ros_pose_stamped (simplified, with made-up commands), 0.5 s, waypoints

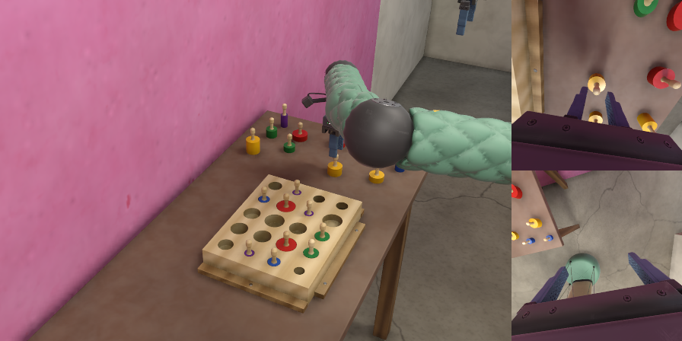R 635 -277 317, 0 0 -100, 14 -99 0, 110. L 778 175 80, 0 0 -100, 14 -99 0, 34. Camera 157 1380 942, 49 -66 -57, -81 -59 -1
right_pose: {position: {x: 0.6352, y: -0.2768, z: 0.3166}, orientation: {x: -0.998, y: -0.069, z: 0.001, w: 0.002}}
right_gripper: {position: 0.1100}
left_pose: {position: {x: 0.7783, y: 0.1753, z: 0.0798}, orientation: {x: -0.998, y: -0.068, z: 0.002, w: 0.001}}
left_gripper: {position: 0.0337}

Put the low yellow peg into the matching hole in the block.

right_pose: {position: {x: 0.6354, y: -0.2767, z: 0.3164}, orientation: {x: -0.998, y: -0.069, z: 0.001, w: 0.001}}
left_pose: {position: {x: 0.7792, y: 0.1766, z: 0.0452}, orientation: {x: -0.998, y: -0.068, z: 0.002, w: 0.001}}
